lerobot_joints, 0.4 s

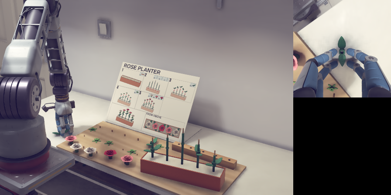R joints -33 52 109 0 19 -29, 666 282 16, 0 0 -100, 47 88 0, 23, tips 19 -20 147, 18 19 147, -18 20 146, -18 -20 146. Torso joints 499. Base. Camera -416 -927 802, 76 53 -37, 57 -82 0
{"j1.pos": -33.1, "j2.pos": 51.8, "j3.pos": 109.3, "j4.pos": -0.4, "j5.pos": 18.9, "j6.pos": -28.7, "grip.pos": 18, "thumb_x.pos": 18.7, "thumb_y.pos": -19.6, "thumb_z.pos": 146.6, "index_x.pos": 18.4, "index_y.pos": 19.4, "index_z.pos": 146.7, "middle_x.pos": -18.4, "middle_y.pos": 19.7, "middle_z.pos": 146.4, "ring_x.pos": -18.4, "ring_y.pos": -19.7, "ring_z.pos": 146.4, "t1.pos": 499.4, "forward.pos": 0.0, "left.pos": 0.0, "turn_left.pos": 0.0}

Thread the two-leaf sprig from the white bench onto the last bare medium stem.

{"j1.pos": -33.1, "j2.pos": 51.8, "j3.pos": 109.3, "j4.pos": -0.4, "j5.pos": 18.8, "j6.pos": -28.7, "grip.pos": 8, "thumb_x.pos": 18.7, "thumb_y.pos": -12.8, "thumb_z.pos": 145.6, "index_x.pos": 18.4, "index_y.pos": 11.1, "index_z.pos": 144.8, "middle_x.pos": -18.4, "middle_y.pos": 13.1, "middle_z.pos": 145.4, "ring_x.pos": -18.4, "ring_y.pos": -13.1, "ring_z.pos": 145.4, "t1.pos": 499.4, "forward.pos": 0.0, "left.pos": 0.2, "turn_left.pos": 0.0}
